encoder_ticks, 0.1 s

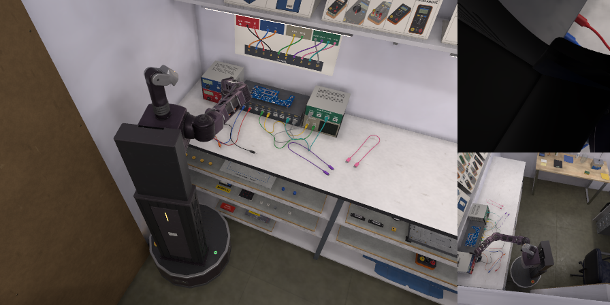R joints 86 26 -116 61 103 -49 147, 630 -112 845, 39 67 -63, -20 -61 -77, 1, tips 4 32 104, 18 38 104, 2 51 110, -9 35 100, -23 40 92. Torso joints 666. Base. Camera -845 -472 2125, 64 14 -76, 19 -98 -3
3021,2341,732,2745,3218,1485,3720,1,4,32,104,18,38,104,2,51,110,-9,35,100,-23,40,92,666,0,0,2048

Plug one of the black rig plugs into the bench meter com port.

3042,2367,709,2834,3180,1505,3795,0,26,63,90,15,25,97,5,26,96,-10,37,101,-23,40,92,666,0,0,2048
